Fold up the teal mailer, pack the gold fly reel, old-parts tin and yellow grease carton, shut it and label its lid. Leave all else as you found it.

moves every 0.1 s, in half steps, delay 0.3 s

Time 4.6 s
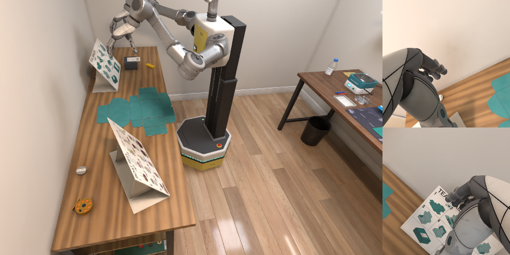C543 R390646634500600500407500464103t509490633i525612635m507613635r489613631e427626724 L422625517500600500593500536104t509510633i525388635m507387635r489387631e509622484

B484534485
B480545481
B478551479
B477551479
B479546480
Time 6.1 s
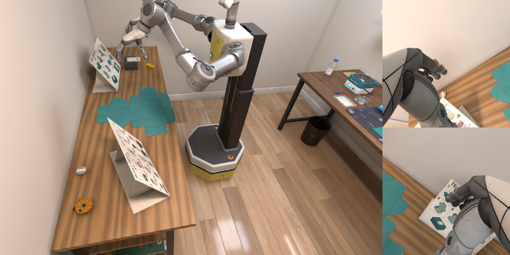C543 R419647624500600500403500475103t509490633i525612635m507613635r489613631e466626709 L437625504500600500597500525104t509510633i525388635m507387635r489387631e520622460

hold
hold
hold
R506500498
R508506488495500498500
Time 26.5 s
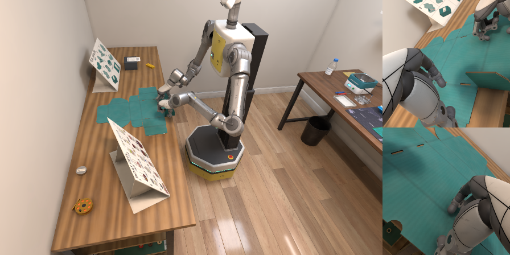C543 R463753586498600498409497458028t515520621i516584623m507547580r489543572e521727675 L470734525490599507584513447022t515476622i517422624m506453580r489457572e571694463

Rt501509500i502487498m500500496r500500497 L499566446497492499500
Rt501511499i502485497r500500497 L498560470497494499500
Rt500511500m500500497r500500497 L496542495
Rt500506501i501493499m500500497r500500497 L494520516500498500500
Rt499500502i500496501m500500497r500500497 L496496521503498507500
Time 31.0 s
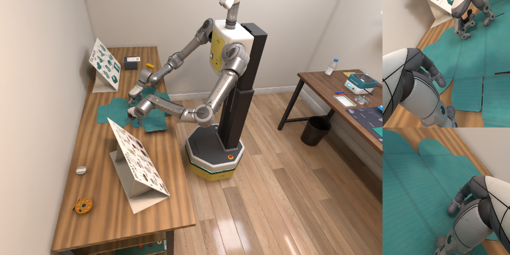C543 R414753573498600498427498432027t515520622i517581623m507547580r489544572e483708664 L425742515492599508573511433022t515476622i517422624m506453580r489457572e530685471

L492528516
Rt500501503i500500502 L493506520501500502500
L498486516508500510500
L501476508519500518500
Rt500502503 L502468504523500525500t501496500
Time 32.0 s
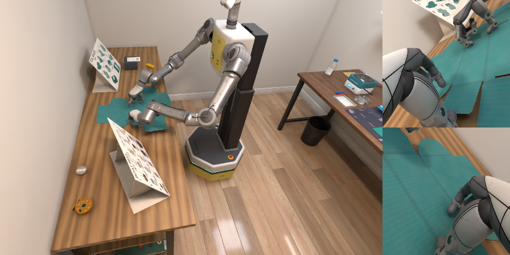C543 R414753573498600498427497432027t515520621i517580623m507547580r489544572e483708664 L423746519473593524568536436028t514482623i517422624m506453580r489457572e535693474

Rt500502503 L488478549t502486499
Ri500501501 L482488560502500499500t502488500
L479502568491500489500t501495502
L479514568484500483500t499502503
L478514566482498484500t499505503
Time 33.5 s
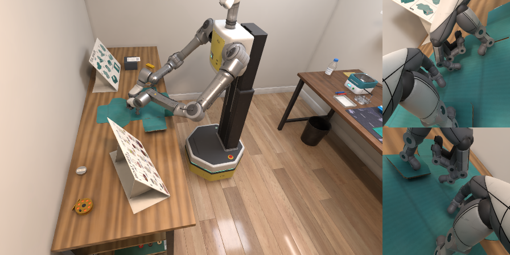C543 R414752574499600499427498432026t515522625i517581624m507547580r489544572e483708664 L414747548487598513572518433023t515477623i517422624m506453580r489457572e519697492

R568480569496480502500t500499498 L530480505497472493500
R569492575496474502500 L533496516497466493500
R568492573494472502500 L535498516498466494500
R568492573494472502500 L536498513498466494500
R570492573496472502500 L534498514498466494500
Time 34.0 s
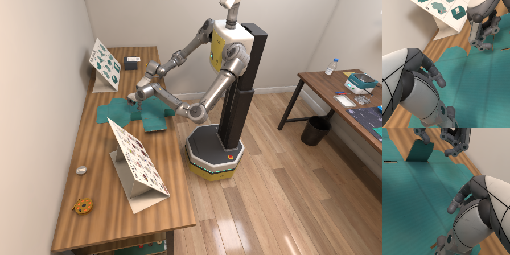C543 R428742585496600495433494426026t515521622i517580623m507547580r489544572e489709679 L421734543491599507581512443022t515476622i517422624m506453580r489457572e522693483

R567496572496472500500e530454598 L534498514496466495500
R564504569496474500500e533448593 L535500516496468495500
R559514564496476502500e536452580 L539500514498468494500
R552518556496478502500e534458566 L544502516498468494500
R532514534e518472538 L562512517498470496500
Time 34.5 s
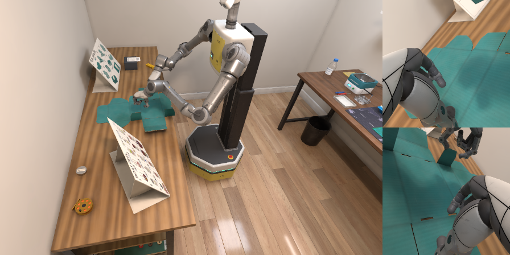C543 R446740605495599490455488412027t515520622i517580623m507547580r489544572e500702707 L430733546494600503596507472022t515476622i517422624m506453580r489457572e529703489

R514504512499496498500e501488513 L577522522498474496500
L588532524498482496500
L593536524499488498500
L595538525497490499500e571534514
R502500499 L591540525499492498500e569528514
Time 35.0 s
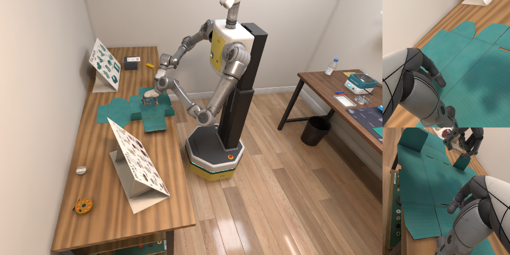C543 R455744614495599487466486407027t515520622i517580623m507547580r489544572e507694721 L446736551497600501600503500022t515476622i517422624m506453580r489457572e537713497

L578550521499494498500e566524513
L561558516500496500500
L534548508
L512532502
L502524499
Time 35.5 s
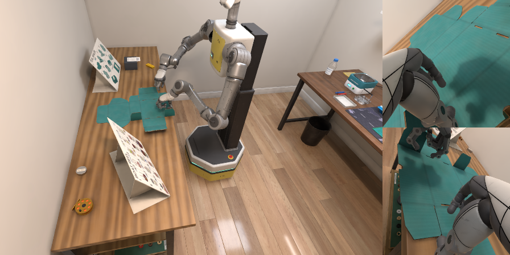C543 R455744614496599487466486407027t515520622i517580623m507547580r489544572e507693721 L469748557497600500600503508022t515476622i517422624m506453580r489457572e556722502

L502522499
L502522499499500498500
Lt500498502i500502501r500500499
Lt500495501i501506500m500500498r500500497
Lt500490500i501510498m500500496
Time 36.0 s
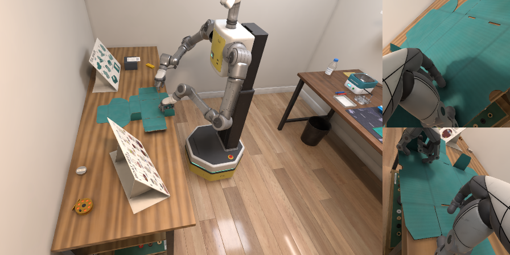C543 R455744614495599487466486407027t515520622i517580623m507547580r489544572e507693721 L471754558496600500600504509023t515477620i517422622m506453580r489457572e563724503

Lt501488500i502511498r500500497
Lt500490500i501507499m500500497r500500497
Lt500495502i500500501m500500497r500500497
R499498498 Lt499499502i499496502m500500497r500500497
Lt499501502i499495502m500500497r500499497
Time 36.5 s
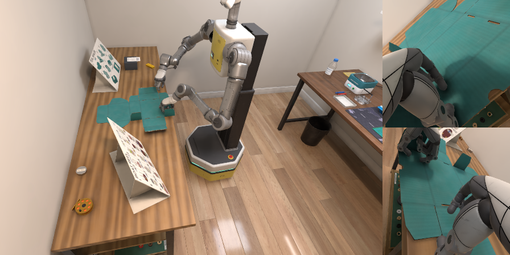C543 R455744614495599487466486407027t515520622i517580623m507547580r489544572e507694721 L471754558497600500600503509013t516472619i519431620m507453576r489457568e562724503

R501500497 Lt499502503i499494503m500500497
Li499493503m500499499r500499499
Lt499503503m500499501r500500501
R499514498502500499500t500503500i500497500 Lt499502502m500500502r500500502
R497540499506500498500r500500499 Lt499503502i498493503m500500504r500501504
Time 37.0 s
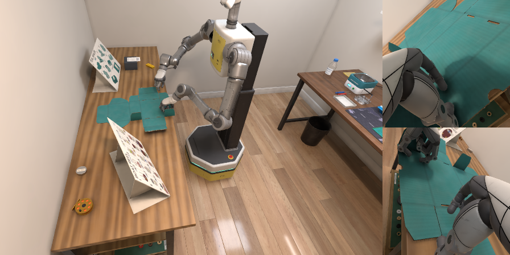C543 R455744614495599487466486407027t515520622i517580623m507547580r489544572e506694721 L471754558497600500600503508013t516472619i519431620m507453571r489456564e562724503

R499548498t500510498i501490498m500500498r500500497 Lm500500506r500501506
R501538493503500501500t500501500i500499500m500500501r500499500 Lt499504502m500500506r500501505
R503524488i500502501m500500501r500500501 L502518499t499504503i498492504m500500502
R505510481 Li498490504m500500502
R506494482494500502500 Lt499505504i498489504
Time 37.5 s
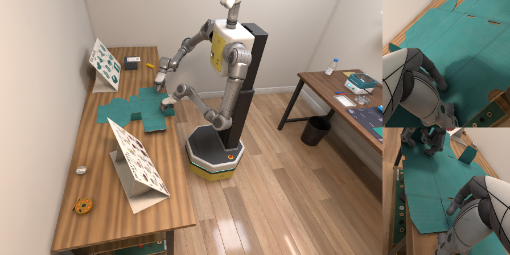C543 R455752614497599489466489407017t516527621i518574622m507547579r489544570e507696719 L471754558497600500600503509015t516472619i518430621m507453577r489457569e562724503

R506484489481500506500 Lt499506504i498487504
R505472496472500510500 Lt499507505i498487505
R506464498466500512500t501504500 Li498487505
R507462495464500513500t501505500 Lt498508505
R509462490464502513500t501506500 Lt498509505i497488504
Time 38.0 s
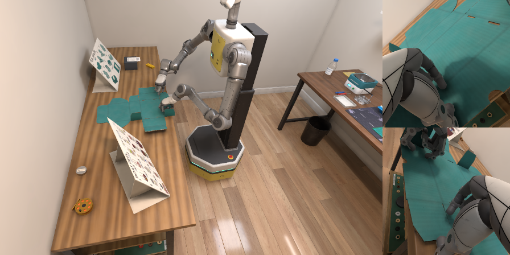C543 R455751611493598481466480408026t515520623i517578624m507547580r489544571e509699717 L471754558497600500600503508017t516473620i518427621m507453580r489457571e562724503

R510464483466502512500t501507499 Lt498510505i498488504
R511468474470500511500t502508499 Lt498510505i498488504
R512472462479500507500t502509499 Lt498511505
R515480448492500501500t502510499
R515492437507502495500t501508500 Lt498512504
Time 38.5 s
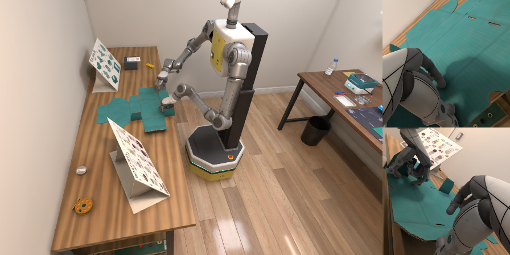C543 R456741608482586453470450419027t515519622i517578624m507547580r489544571e519698723 L471753558496600500600504508019t516473621i517423623m507453580r489457571e562724503

R512496436517502493500t501504500 Lt497513504i498491503
R513504438523500493500t500501501
R513512438525500492500 Lt497514504
R511522439525500492500t500498501 Li498492503
R513534443525500492500t500498500 Lt497515504
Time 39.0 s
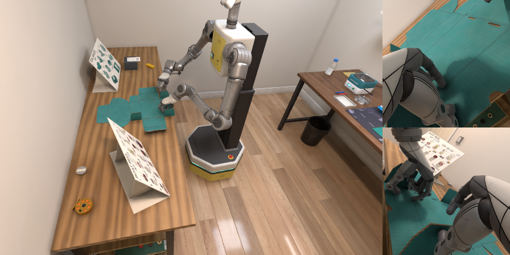C543 R460738594484588456469453417017t516529621i517578624m507547580r489544571e521709713 L471753558496600500600504509019t516473622i517422624m507453580r489457571e562724503

R510544452525500492500t500498500
R509552464525500492500t500498500 Lt497515504
R503526488517500493500t500498500 Lt497516504
R495472515506500498500t500498500 Li498492503
R490434537t500498500
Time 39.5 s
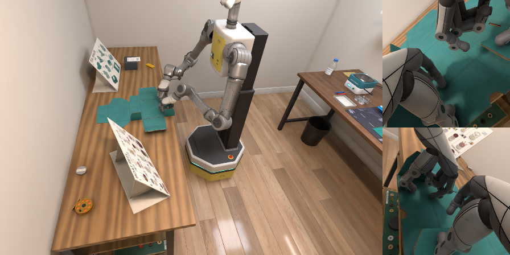C543 R463747580492597478467476409020t516526622i517578624m507547580r489544571e513718693 L471753558496600500600504509020t516474622i517422624m507453580r489457571e562724503

R485422552506502498500t500498500e466464538 Lt497517504
R474438563509504496500t500499500e468460542 Li499492503
R462468575507508497500 Li499493502
R454488582506512498500
R451496586504514498500 Lt497518503
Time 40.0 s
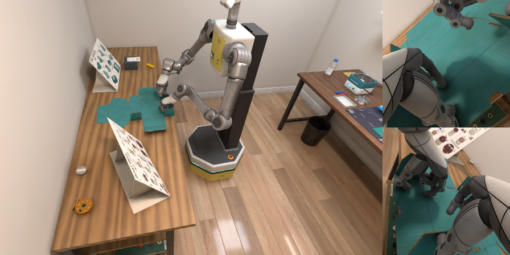C543 R461737588494599485465484408022t515523622i517578624m507547580r489544571e506714696 L471753558496600500600504509020t516474622i517422624m507453580r489457571e562724503

R451500586502514499500
R451504586502514499500
R452514583502514499500 Lt497518504
R455530580502514499500
R459546572502512499500
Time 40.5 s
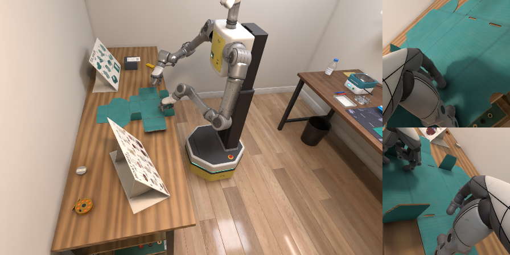C543 R448734612494599489454487412022t515523622i517578624m507547580r489544571e506703711 L470753558496600500600504509021t516475622i517423624m507453580r489457571e562724503

R465562562502510499500
R474568546503508501500
R485562526503506501500 Li499494502
R494542502503504501500
R502518484
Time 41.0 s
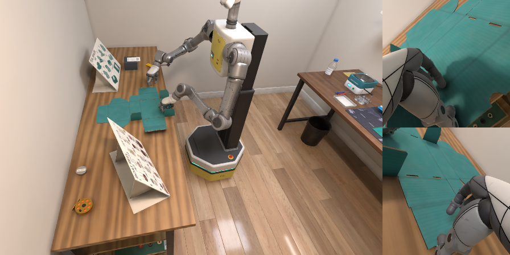C543 R437746632495599490445489417022t515523622i517578624m507547580r489544571e512697721 L470753558496600500600503509021t515475622i517422624m507453580r489457571e562724503

R507496480495500504500
R507484486483500511500t500501501
R508472492475500517500
R508460494474500520500
R510456487477500516500t501504499 Li499496502
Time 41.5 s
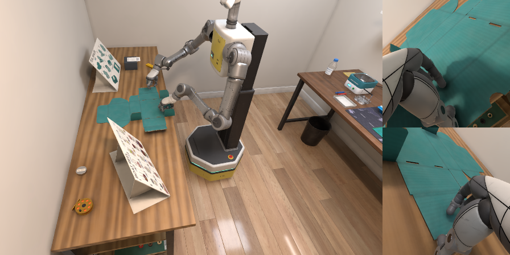C543 R435753631492599488443486419024t515522622i517578624m507547580r489544571e514701718 L470753558497600500600503509022t515475622i517422624m507453580r489457571e562724503

R509456479485502511500t501505499
R511460469t501507499
R512466460499500498500 Li499496501
R513468453503500497500t502509499e488524471 Li499497501
R514470451503500497500t502510499e490530465
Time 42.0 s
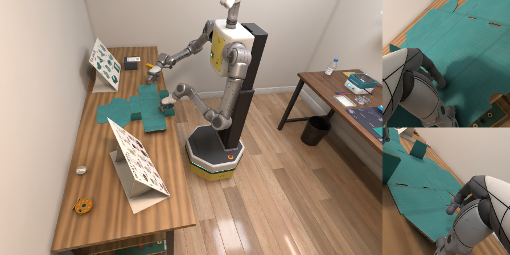C543 R436742629479593471446464424026t514519623i517578624m507547580r489544571e523701722 L470753558497600500600503509022t515476622i517422624m507453580r489457571e562724503

R514472451503502497500t502510499e486526467
R511472454503502497500t502508500e482520468
R502468488505500496500 Li500498501
R488466540511500491500t501502500
R485474556513500490500
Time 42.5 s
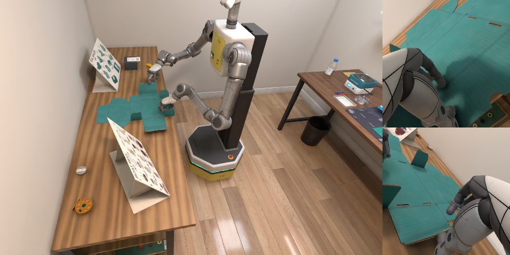C543 R439734619482595475445469422019t516527621i517578624m507547580r489544571e519706716 L470753558497600500600503509022t515476622i517422624m507453580r489457571e562724503

R492486532507500495500t500497500 Li500499501
Rt499495501 Lt497516504i500499500
Rt499495501
hold
R489498489502498499500 L508518499t497519503i500496500
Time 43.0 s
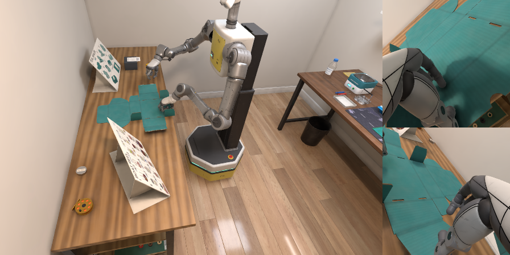C543 R437728626487597481444477420018t516528621i517578624m507547580r489544571e513698721 L470753558497600500600503509022t515476622i517422624m507453580r489457571e562724503

R470498476504492498500 L508508499i499496500
R456498467504488498500 L507496497t496519503
R452498464504488498500 L506486498i499500500
R454496463504488498500 L484480492499504503500t498507502i500502500
R455494465504488498500 L444482485501512502500t501492500e447478477
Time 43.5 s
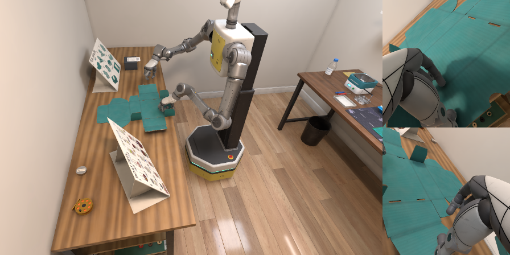C543 R432728623489598483447479418022t515524622i517578624m507547580r489544571e509697719 L471753558498600500600502509032t514484623i516418624m507453580r489457571e561724503

R455498465504488498500 L416488477500516500500t502486498e428468469
R452498464504488498500 L409494473500516500500t502487497e428466474
R453498466504488498500 L407496474501518502500t501492498e432464479
R455498465504488498500 L409496475501518502500t501496499e434462482
R457504464504490500500 L409496473501518502500e433460485
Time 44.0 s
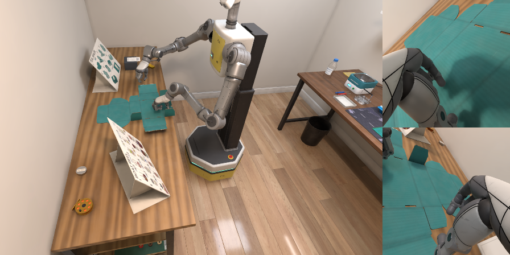C543 R419728613493599485456484412022t515524622i517578624m507547580r489544571e491693710 L458749554498600499600502500031t514484624i517420624m507453580r489457571e552720500

R458512468504490500500 L409498473501518502500e433460489
R462524472504490498500 L411502475501516502500e435460495
R469538478502492499500 L415506477501516502500
R480548483503496501500 L437512483501512502500
R489552489501498502500 L472518490
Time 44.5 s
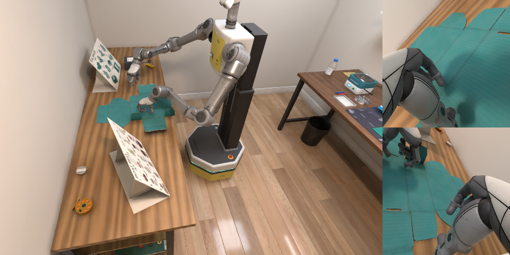C543 R406730604496599488466488407022t515524622i517578624m507547580r489544571e478688697 L433750548498600500599502484025t515478622i517420624m507453580r489457571e534710495

R495554493501498502500 L497520497
R498556494 L504522500
R497554493500498500500 L504524500
R496552491 Lt500500501i500501500
R498536486 Lt500499501i500502500
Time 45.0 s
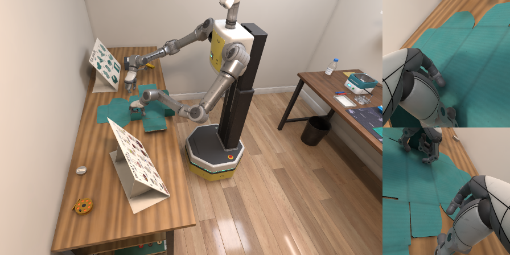C543 R402744601497599490470489405022t515524622i517578624m507547580r489544571e474691688 L421753545497600500597503477025t515478622i517420623m507453580r489457571e525705496

R505516481 Lt500496501i501505500m500500498r500499498
R507496482494500502500 Lt500492501i501508499m500500496r500500497
R506484489481500506500 Lt500492501r500500497
R505474496471500508500 Lt500492501m500500497r500500497
R506464498465500510500t501504499 Lt500494502i500501501m500500497r500500497
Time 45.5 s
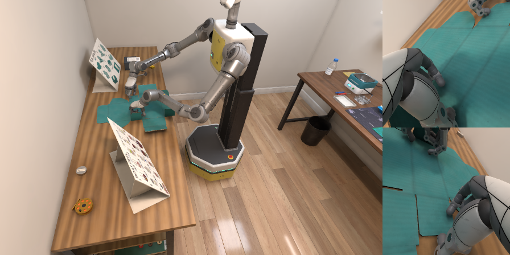C543 R402753597497599489471489405023t515523622i517578624m507547580r489544571e475694682 L421754545497600500597503477026t515479620i517421622m507453579r489456570e525705496

R506462493463500511500t501505499 Lt500496502i500498501m500500497r500500497
R506462489463502511500t501507499 Lt500498502i500497502m500500497r500499497
R509464481465502510500t502509499 Lt500499502i499496502r500499499
R512466471467500510500t502512498 Lm500499500r500499501
R513472460478500505500t503514498 Li499495502m500500502r500500502
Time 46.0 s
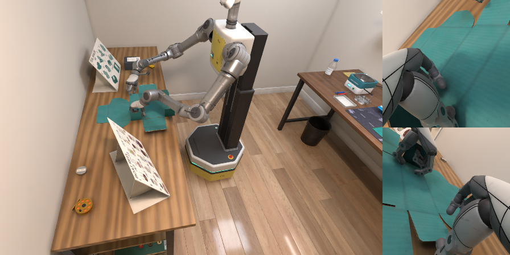C543 R402745596488592463473461412029t514517623i517578624m507547580r489544571e481698688 L422754545498600500597502477021t515477620i518427621m507453573r489456565e525705496

R516480445494500500500t503515499 Lt500500502m500500503r500500503
R517494432507500495500t502512501 Lm500500503
R515510427517500493500 Li499495502m500500503r500501502
R514518429521500493500t499496505 Lr500501502
R516512435524500494500t499496503 Lm500500502
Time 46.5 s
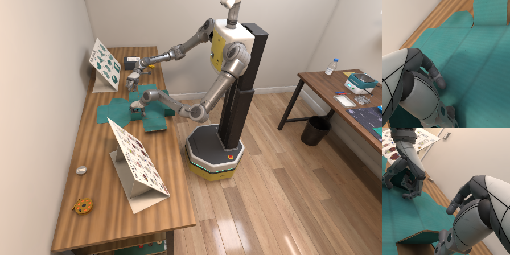C543 R405736588484584449475446419014t517532618i517578624m507547580r489544571e485702689 L422754545497600500597503477021t515477620i518426621m507453575r489456566e525705496

R516520441526500494500t499495502
R513532444525502492500t499495501 Lr500500501
R510544452525502492500t500496500
R509554464526500494500t500497500 Lm500500501
R503526488518498497500t500498499
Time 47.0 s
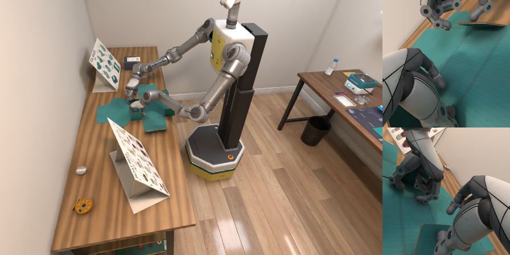C543 R409742570491594468472467410018t516528623i517578624m507547580r489544571e478701675 L421754545497600500597503477021t515477620i518426621m507453578r489457569e525705496

R496470517504496500500t500498499
R491436536500490500500 L503518501500500500500
R494426542506478500500
R493438540511468500500 L503514501
R491458534512466503500t500501500 L503504501
